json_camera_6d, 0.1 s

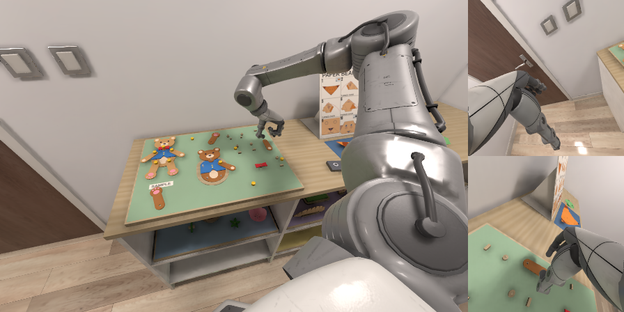R 146 -81 728, -1 74 67, 98 -13 16, 19, tips 16 26 122, 17 76 124, 7 47 80, -11 43 71. L -595 39 200, 0 74 67, 58 55 -61, 104, tips 9 10 133, 25 -112 135, 6 -113 135, -11 -113 131. Base. Head -35 42. Camera 500, 0 -74 -67
{"right": {"position": [0.146, -0.081, 0.728], "rotation": [-0.206, -0.656, 0.726, 0.978, -0.133, 0.158], "gripper": 0.019, "thumb": [0.016, 0.026, 0.122], "index": [0.017, 0.076, 0.124], "middle": [0.007, 0.047, 0.080], "ring": [-0.011, 0.043, 0.071]}, "left": {"position": [-0.595, 0.039, 0.200], "rotation": [0.818, -0.386, 0.427, 0.575, 0.548, -0.607], "gripper": 0.104, "thumb": [0.009, 0.010, 0.133], "index": [0.025, -0.112, 0.135], "middle": [0.006, -0.113, 0.135], "ring": [-0.011, -0.113, 0.131]}, "base": [0.000, 0.000, 0.000], "head": [-0.612, 0.733]}

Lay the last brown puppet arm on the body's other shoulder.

{"right": {"position": [0.149, -0.079, 0.733], "rotation": [-0.204, -0.661, 0.723, 0.979, -0.131, 0.156], "gripper": 0.019, "thumb": [0.016, 0.026, 0.122], "index": [0.017, 0.076, 0.123], "middle": [0.007, 0.047, 0.079], "ring": [-0.011, 0.043, 0.072]}, "left": {"position": [-0.595, 0.040, 0.200], "rotation": [0.818, -0.386, 0.427, 0.575, 0.548, -0.607], "gripper": 0.104, "thumb": [0.009, 0.010, 0.133], "index": [0.025, -0.112, 0.135], "middle": [0.006, -0.113, 0.135], "ring": [-0.011, -0.113, 0.131]}, "base": [0.000, 0.000, 0.000], "head": [-0.611, 0.733]}
